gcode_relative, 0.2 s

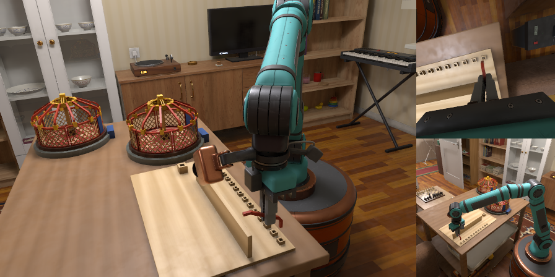R 820 158 86, 0 0 -100, 67 74 0, 5. Base. Camera 1317 313 489, -80 -45 -40, -47 88 -6

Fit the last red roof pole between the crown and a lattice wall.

G91 G1 X-11.3 Y-22.3 Z49.4 A0.3 B0.3 C-6.8 S0.0
